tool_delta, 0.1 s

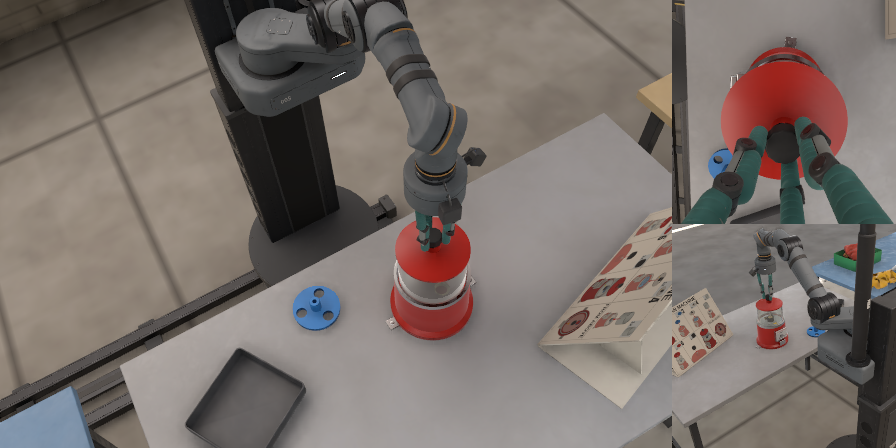R 64 1033 638, 0 100 0, 98 1 -20, 31. Base. Camera 1305, -9 83 55, 99 11 0

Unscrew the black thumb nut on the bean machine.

R499499496499500446489 B500500500
